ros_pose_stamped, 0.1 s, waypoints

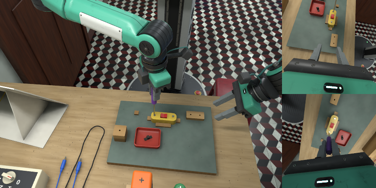R 559 90 157, 0 0 -100, 74 67 0, 16. L 517 291 101, 15 -65 -75, -98 -22 0, 46. Camera 993 222 700, -59 -24 -77, -33 94 -4
right_pose: {position: {x: 0.5591, y: 0.0896, z: 0.1571}, orientation: {x: -0.406, y: -0.914, z: 0.001, w: 0.002}}
right_gripper: {position: 0.0159}
left_pose: {position: {x: 0.5168, y: 0.2906, z: 0.1011}, orientation: {x: 0.729, y: -0.585, z: 0.278, w: 0.221}}
left_gripper: {position: 0.0465}

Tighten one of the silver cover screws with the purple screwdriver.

right_pose: {position: {x: 0.5607, y: 0.0926, z: 0.1561}, orientation: {x: -0.401, y: -0.916, z: 0.001, w: 0.001}}
right_gripper: {position: 0.0003}
left_pose: {position: {x: 0.5168, y: 0.2909, z: 0.1010}, orientation: {x: 0.728, y: -0.585, z: 0.280, w: 0.223}}
